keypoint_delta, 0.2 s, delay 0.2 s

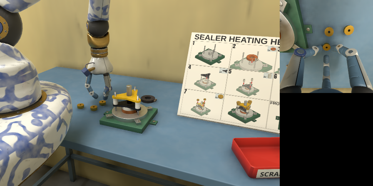R -143 360 830, 0 100 -1, -61 1 79, 27, tips 0 -21 146, 19 11 147, -19 11 146. Base. Camera 404, 0 39 92, 100 0 0

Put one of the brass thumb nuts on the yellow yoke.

R499519500503500498497500505t500500500i500500500m500500500 B500500500
